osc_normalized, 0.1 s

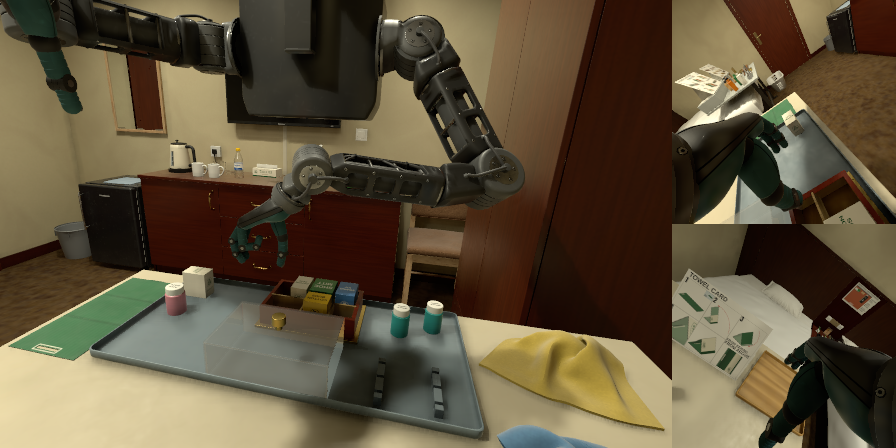R 629 -92 1212, 0 0 -100, 100 0 0, 96, tips 15 -12 123, 21 106 124, 4 106 125, -13 107 122. L 274 -25 930, -2 -2 -100, 2 100 -2, 65, tips 15 -7 124, 24 -86 126, 6 -87 125, -10 -41 66. Camera 862 239 1204, -94 -18 -30, -20 98 4

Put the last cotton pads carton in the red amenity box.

[0.000, 0.000, 0.000, 0.000, 0.000, 0.000, -1.00, 0.000, 0.000, 0.000, 0.000, 0.000, 0.000, 0.000, 0.000, 0.000, 0.000, 0.000, 0.000, -0.029, -0.150, -0.002, -0.002, -0.003, 0.001, -0.36, 0.000, 0.000, 0.000, 0.000, 0.000, 0.000, 0.000, 0.000, 0.000, 0.000, 0.000, 0.000]
